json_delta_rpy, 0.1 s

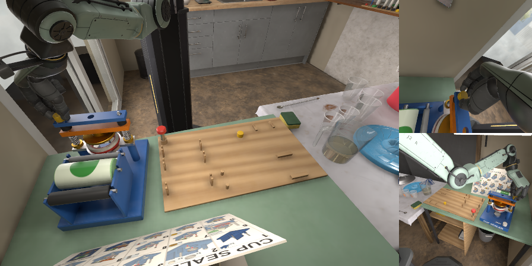R 310 -576 1032, 0 0 -100, -88 -47 0, 17, tips 17 37 148, 30 74 150, 7 72 149, -13 51 68. Camera 850 -519 1328, -57 44 -69, 62 79 -1

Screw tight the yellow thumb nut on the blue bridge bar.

{"arm": {"rotation": {"roll": 0.1, "pitch": 0.1, "yaw": -1.4}, "grip": 0.02}}
